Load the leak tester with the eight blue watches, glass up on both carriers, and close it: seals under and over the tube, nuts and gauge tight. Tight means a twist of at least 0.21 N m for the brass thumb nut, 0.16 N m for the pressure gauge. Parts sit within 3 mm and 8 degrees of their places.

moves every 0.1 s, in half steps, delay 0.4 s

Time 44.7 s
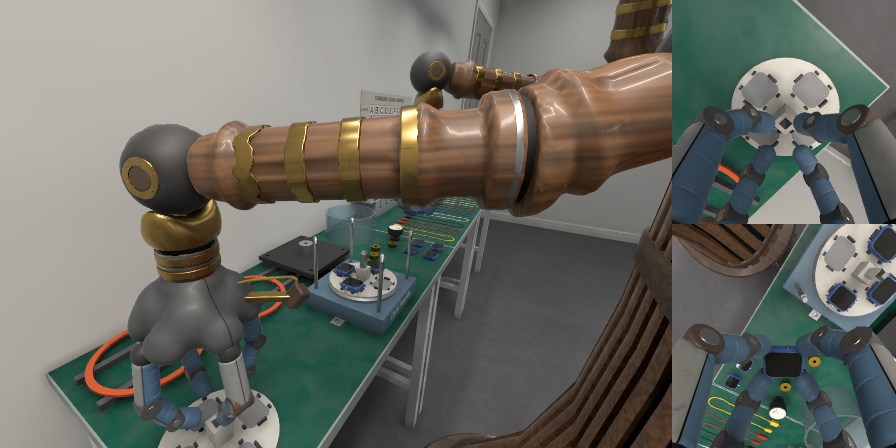C520 R544550417500600501422500562044t500468678i531500678m500532678r468499678e648487421 L460583316500600500575500434035t500527679i527500679m500473679r473500679e560492293

R464570452500470503500
R485580476
R499580496500500503500
R504560504
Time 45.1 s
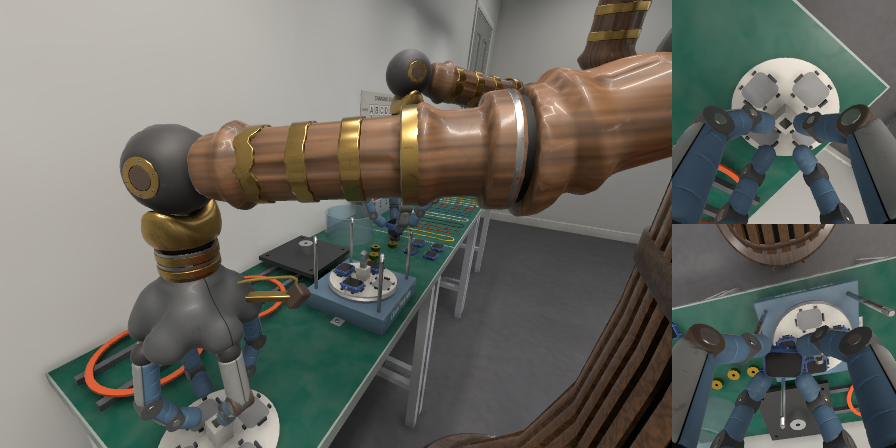C520 R527555396501600500401501488044t500468678i531500678m500532678r468499678e627491414 L460583316500600500575500434035t500527679i527500679m500473679r473500679e560492293

R504536504
R503516503
hold
hold
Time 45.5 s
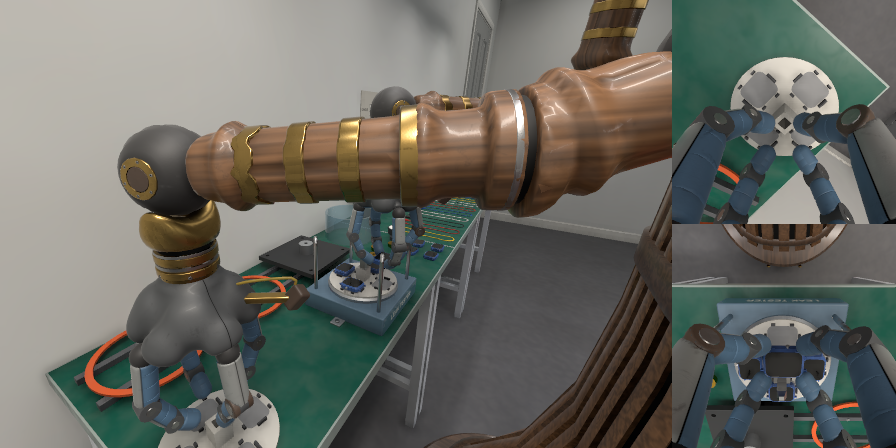C520 R523573391501600500402501479044t500468678i531500678m500532678r468499678e624491411 L460583316500600500575500434035t500527679i527500679m500473679r473500679e560492293

R504510501500498500500
R504520501
R501524501
R501524501
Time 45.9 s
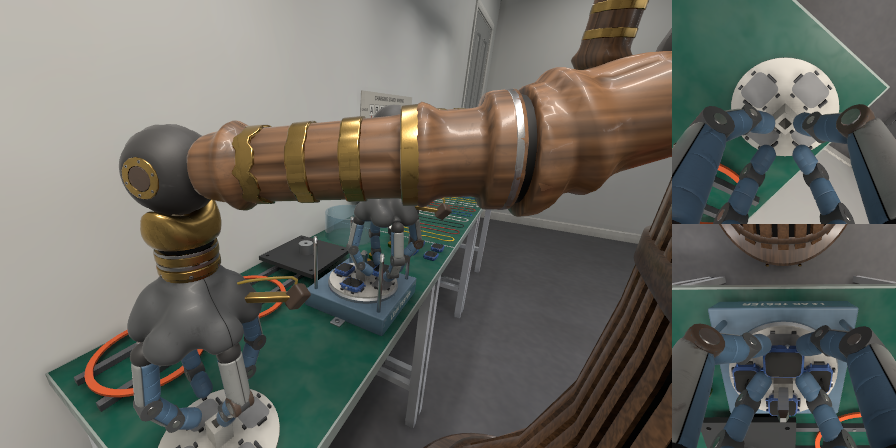C520 R523576391500600500402500480044t500468678i531500678m500532678r468499678e625491411 L460583316500600500575500434035t500527679i527500679m500473679r473500679e560492293

R501518501499498501500
R503512500
hold
hold
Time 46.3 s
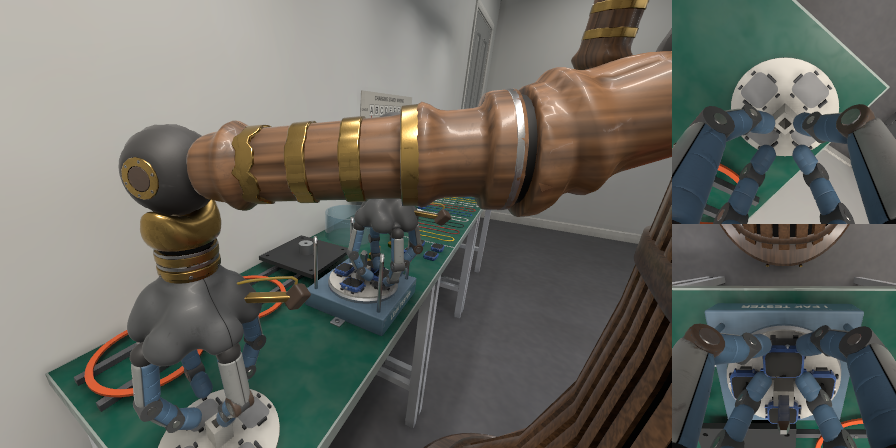C520 R524580391500600500402500479044t500468678i531500678m500532678r468499678e624491411 L460583316500600500575500434035t500527679i527500679m500473679r473500679e560492293

Rm503490496r511498496
hold
R504502501501500499500t500505498i493501497m502493497r508498497 L503500500
Rt500502499i497500499m500498499r503499499 L503512500
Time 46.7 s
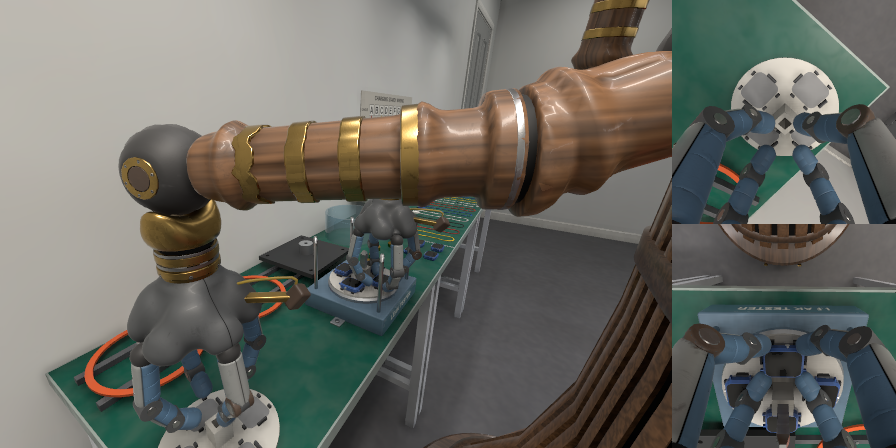C520 R523583391499600500402499478044t500468678i531500678m500531678r468499678e624491411 L460583316500600500575500434035t500527679i527500679m500473679r473500679e560492293

R503500500t500499500i501500500m500501500r499500500 L501526499
Rt500499500r498500500 L501536499500498500500
Rt500498500i502501500m500502500r498500500 L501540499
L503530500499500501500
R501496501 L503516500t500497500i497500500m500503500r503500500
